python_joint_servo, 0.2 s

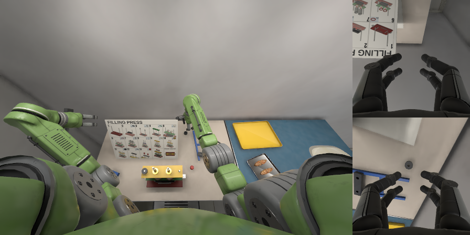R joints -14 -4 64 34 39 -117 35, 530 -88 949, 0 -1 -100, 95 31 0, 41, tips 18 -28 146, 18 28 147, -18 28 146, -18 -28 147. L joints 48 -20 72 80 149 141 -1, 439 460 1152, 50 0 -87, 0 100 0, 41, tips 18 29 147, 18 -29 147, -18 -29 146, -18 29 146. Torso joints 842. Base. Camera 104 1 1677, 56 0 -83, -1 -100 0
right.servo_j([-0.243, -0.063, 1.125, 0.599, 0.674, -2.036, 0.606])
right.gripper.move(0.041)
right.move_thumb(0.018, -0.028, 0.146)
right.move_index(0.018, 0.028, 0.147)
right.move_middle(-0.018, 0.028, 0.146)
right.move_ring(-0.018, -0.028, 0.147)
left.servo_j([0.844, -0.346, 1.256, 1.389, 2.595, 2.452, -0.012])
left.gripper.move(0.041)
left.move_thumb(0.018, 0.029, 0.147)
left.move_index(0.018, -0.029, 0.147)
left.move_middle(-0.018, -0.029, 0.146)
left.move_ring(-0.018, 0.029, 0.146)
torso.move(0.842)
base.move(0.000, 0.000, 0.000)

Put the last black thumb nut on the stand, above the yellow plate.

right.servo_j([-0.234, -0.065, 1.031, 0.603, 0.605, -1.905, 0.591])
right.move_middle(-0.018, 0.029, 0.146)
right.move_ring(-0.018, -0.029, 0.147)
left.servo_j([0.843, -0.344, 1.255, 1.388, 2.595, 2.451, -0.011])
left.gripper.move(0.042)
left.move_thumb(0.018, 0.028, 0.147)
left.move_index(0.018, -0.028, 0.147)
left.move_middle(-0.018, -0.028, 0.146)
left.move_ring(-0.018, 0.028, 0.146)
